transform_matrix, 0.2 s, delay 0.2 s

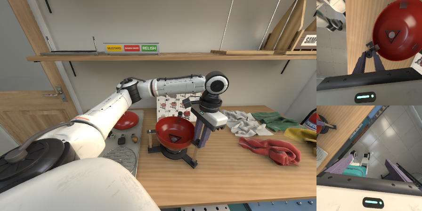R 336 -161 1258, 0 0 -100, 0 -100 0, 128. L 467 199 1021, 0 0 -100, 38 92 0, 27. Base. Head 50 30. Camera 128 69 1380, 56 66 -50, 77 -64 0
right matrix: 1.000 0.000 0.000 0.336 0.000 -1.000 0.000 -0.161 0.000 0.000 -1.000 1.258; gripper: 0.128
left matrix: -0.925 0.381 0.002 0.467 0.381 0.925 0.002 0.199 -0.001 0.002 -1.000 1.021; gripper: 0.027
base: 0.000 0.000 0.000
head: 0.873 0.522

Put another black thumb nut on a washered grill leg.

left matrix: -0.828 0.561 0.002 0.466 0.561 0.828 -0.001 0.199 -0.002 0.001 -1.000 1.020; gripper: 0.042
